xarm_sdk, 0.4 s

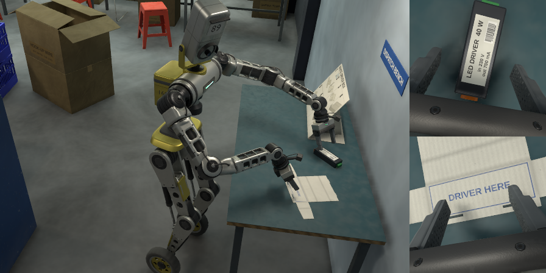R 559 -20 52, 48 31 -82, 52 -85 -2, 73. L 633 297 77, 43 -19 -88, -46 -89 -3, 86. Base. Camera 756 -1457 1257, -33 74 -58, 90 44 5
right.set_servo_cartesian([559.3, -20.3, 51.9, -178.4, -34.6, 30.4])
right.set_gripper_position(564)
left.set_servo_cartesian([632.8, 297.2, 77.1, -178.0, -27.7, -28.3])
left.set_gripper_position(667)
base.move(0.0, 0.0, 0.0)

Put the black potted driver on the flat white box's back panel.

right.set_servo_cartesian([560.2, -19.7, 49.7, -179.7, -34.1, 31.9])
right.set_gripper_position(541)
left.set_servo_cartesian([636.1, 298.3, 74.1, -180.0, -27.9, -28.3])
base.move(-0.1, 0.0, 0.0)
